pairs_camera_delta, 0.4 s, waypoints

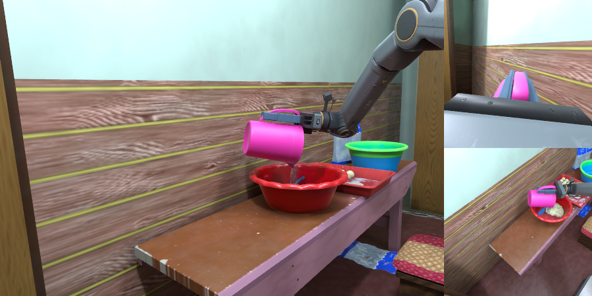R 144 -105 1017, -99 -9 -11, -10 -15 98, 21. Camera 387, -4 -99 -16

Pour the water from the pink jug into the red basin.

position x=+34 y=-13 z=+1 rotation rx=-1.1 ry=-1.6 rz=+10.9 grip=-21
